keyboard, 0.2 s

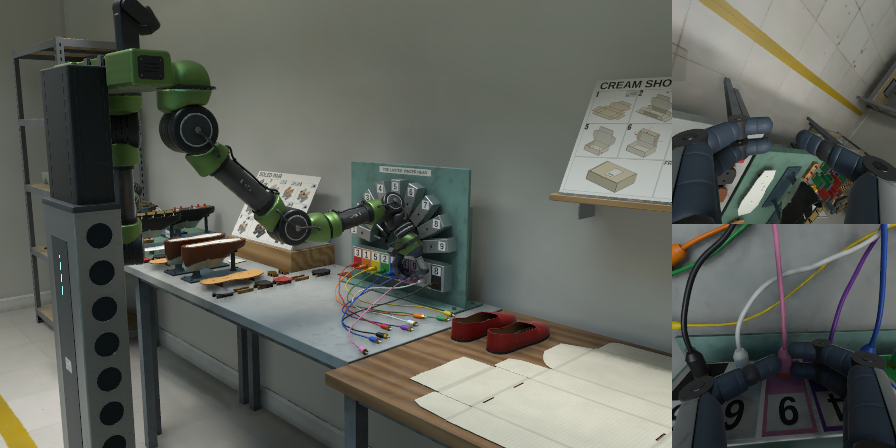R 224 490 1834, 6 99 14, -72 -5 69, 7, tips 0 -11 126, 12 12 130, -12 13 130. L -883 409 2275, -38 89 27, -82 -45 35, 23, tips 0 20 130, 12 -19 130, -12 -19 130. Base. Camera 564, 0 17 99, 100 1 0

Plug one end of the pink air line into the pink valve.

R> r2 z18 thumb 0 -4 1 index 0 4 1 middle 0 3 1 L> d43 r13 s1 k2 e6 l3
